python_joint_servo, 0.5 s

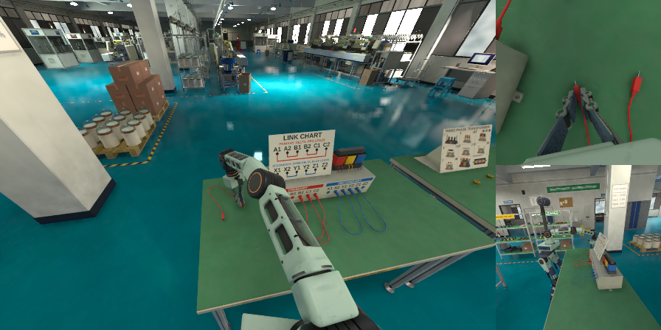R joints -17 83 34 33 140 -86 -15, 603 239 24, -19 -23 -96, -78 62 1, 12. Torso joints 402. Base. Camera 6 143 751, 79 7 -61, 9 -100 0
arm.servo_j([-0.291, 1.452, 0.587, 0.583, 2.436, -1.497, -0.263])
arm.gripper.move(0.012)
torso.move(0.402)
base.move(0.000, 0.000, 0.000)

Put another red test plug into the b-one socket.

arm.servo_j([-0.170, 1.242, 0.610, 0.960, 2.372, -1.380, -0.370])
arm.gripper.move(0.000)
